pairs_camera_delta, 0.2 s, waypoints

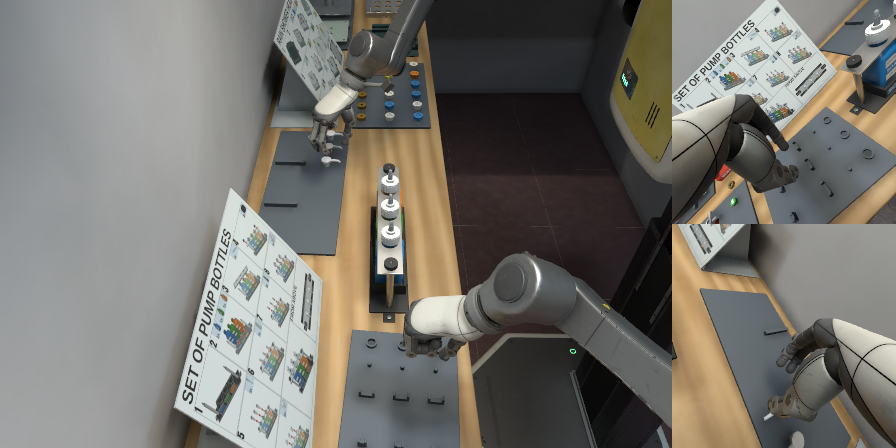R -2 -192 1344, 4 71 71, -86 39 -34, 42, tips 14 22 134, 25 79 135, 7 80 135, -11 43 71. L 148 194 858, 4 71 70, 95 18 -24, 12, tips 15 -31 134, 16 -71 136, 7 -47 80, -11 -44 71. Base. Camera 1760, -4 -71 -70

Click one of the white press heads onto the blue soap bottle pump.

R: position x=-15 y=+0 z=+38 rotation rx=-0.4 ry=-6.1 rz=-6.2 grip=+1 thumb thumb_x=+0 thumb_y=+0 thumb_z=-1 index index_x=+0 index_y=-1 index_z=+0 middle middle_x=+0 middle_y=+0 middle_z=+0 ring ring_x=+0 ring_y=+0 ring_z=+0 | L: position x=+0 y=+0 z=+0 grip=-1 thumb thumb_x=+0 thumb_y=+0 thumb_z=+0 index index_x=+0 index_y=+1 index_z=+0 middle middle_x=+0 middle_y=+0 middle_z=+0 ring ring_x=+0 ring_y=+0 ring_z=+0 | base forward=+0 left=+0 turn_left=+0.0
